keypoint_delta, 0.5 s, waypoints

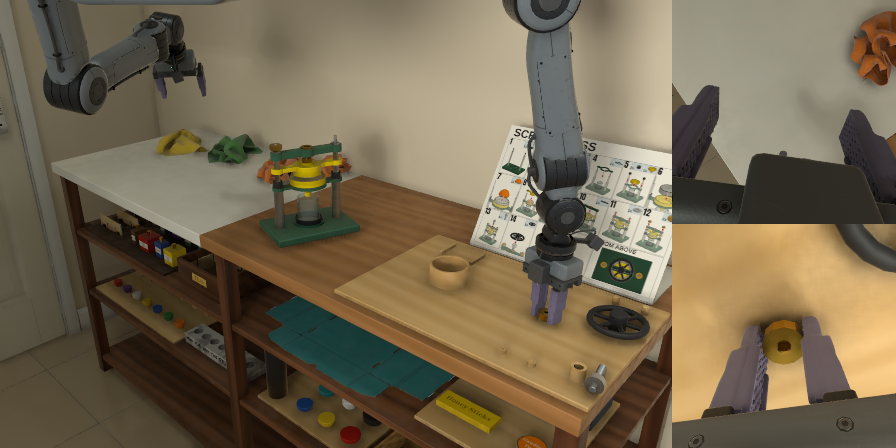R 384 622 990, 0 100 0, 51 0 -86, 28. L -414 328 1654, -2 83 56, 100 -2 7, 94. Base. Camera 648, -1 40 92, 100 2 0

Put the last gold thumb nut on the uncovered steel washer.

R469458542512499476487499527 L500500500 B500500500
